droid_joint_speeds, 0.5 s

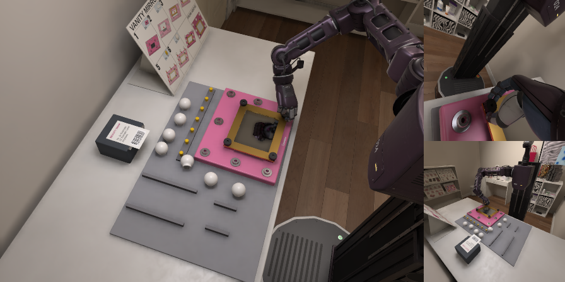R joints 85 68 -119 99 -57 66 67, 335 -273 65, 0 1 -100, -59 80 1, 22, tips 8 22 104, 22 55 105, 8 58 105, -8 36 47, -18 35 43. Torso joints 702. Base. Camera 374 517 943, 15 -55 -82, -95 -32 4

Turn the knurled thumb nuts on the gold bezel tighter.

[0.17, 0.00, -0.05, -0.03, 0.11, 0.10, -0.02, 0.56, 0.009, -0.010, 0.002, -0.003, 0.013, 0.002, -0.005, 0.006, 0.002, 0.000, -0.004, 0.008, 0.002, -0.005, 0.012, -0.003, 0.000, 0.000, 0.000]
